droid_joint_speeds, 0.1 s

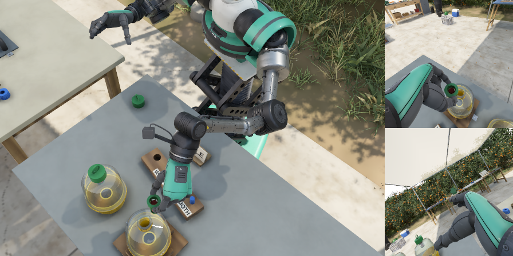R joints 27 38 -15 143 10 -49 102, 497 -90 328, 58 80 -15, 78 -49 40, 96, tips 15 -12 123, 21 106 124, 4 106 125, -13 107 122, -28 104 102. L joints 84 49 -36 70 35 -87 77, 676 472 285, 45 -22 -86, -39 -92 3, 18, tips 15 -24 124, 16 -69 125, 7 -45 62, -10 -42 56, -22 -42 51. Torso joints 224. Base. Camera 815 825 1153, -33 -46 -82, -82 57 1

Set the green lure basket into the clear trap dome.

[-0.01, 0.01, 0.01, 0.00, 0.01, 0.01, 0.00, 0.00, 0.000, 0.000, 0.000, 0.000, 0.000, 0.000, 0.000, 0.000, 0.000, 0.000, 0.000, 0.000, 0.000, 0.000, 0.000, -0.01, -0.01, 0.00, -0.04, -0.01, 0.04, -0.01, 0.97, 0.000, 0.000, 0.000, 0.000, 0.000, 0.000, 0.000, 0.000, 0.000, 0.000, 0.000, 0.000, 0.000, 0.000, 0.000, 0.000, 0.000, 0.000, 0.00]
